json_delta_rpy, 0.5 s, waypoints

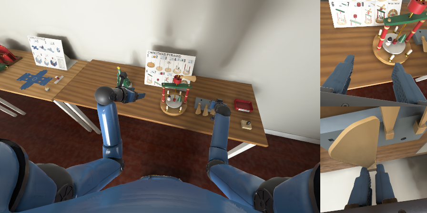R 672 -374 114, 78 -17 -60, 22 98 1, 13. L 552 153 322, 67 -37 -64, -48 -88 0, 65. Base. Head 3 54. Camera 103 3 826, 58 3 -81, 5 -100 0

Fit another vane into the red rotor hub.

{"right": {"position": {"x": -25.8, "y": 122.4, "z": 143.8}, "rotation": {"roll": 2.7, "pitch": 2.2, "yaw": 3.2}, "grip": 0.00}, "left": {"position": {"x": 0.2, "y": 0.4, "z": 0.1}, "rotation": {"roll": 0.1, "pitch": 0.1, "yaw": 0.0}}, "base": {"forward": 0.0, "left": -0.1, "turn_left": 0.0}}
